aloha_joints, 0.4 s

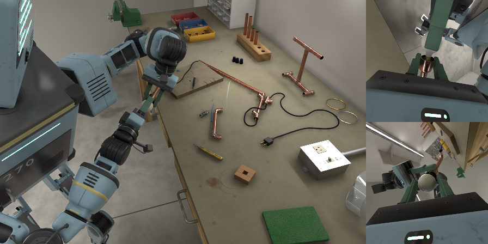R joints 83 -14 -82 95 -109 11 -75, 251 355 135, -23 97 12, -52 -1 -86, 50. L joints -49 77 99 131 131 -109 -28, 234 389 123, -27 -37 -89, -86 -32 39, 32. Torso joints 383. Camera 824 -194 727, -46 60 -65, 81 59 -3
[-0.850, 1.343, 1.728, 2.283, 2.280, -1.901, -0.494, 0.29, 1.453, -0.242, -1.428, 1.651, -1.895, 0.185, -1.307, 0.45, 0.383]

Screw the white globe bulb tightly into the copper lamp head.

[-0.851, 1.344, 1.727, 2.284, 2.279, -1.902, -0.492, 0.00, 1.680, -0.259, -1.428, 1.570, -1.414, 0.394, -1.621, 0.45, 0.383]
